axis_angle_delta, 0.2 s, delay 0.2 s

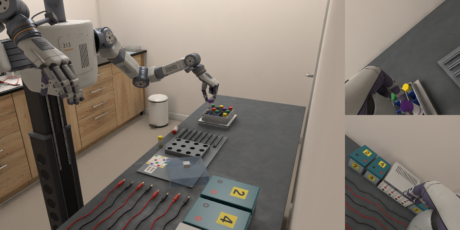R 444 -375 422, 0 0 -100, 100 0 0, 96, tips 15 -12 123, 21 106 124, 4 106 125, -13 107 122, -28 104 102. L 531 480 149, 2 0 -100, -100 1 -2, 8, tips 15 -31 124, 15 -61 126, 7 -45 63, -10 -42 56, -22 -42 51. Base. Camera 985 -832 632, -42 82 -38, 89 45 -1

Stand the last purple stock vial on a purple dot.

right position: 0.0 0.0 0.0
left position: 0.5 1.5 -0.5; rotation: 0.75 -0.59 0.30 0.3; gripper: 0.0; thumb: 0.1 -1.2 -0.4; index: 0.2 1.2 -0.4; middle: 0.0 0.0 0.0; ring: 0.0 0.1 0.1; little: 0.0 0.0 0.0
base: 0.0 0.0 0.0
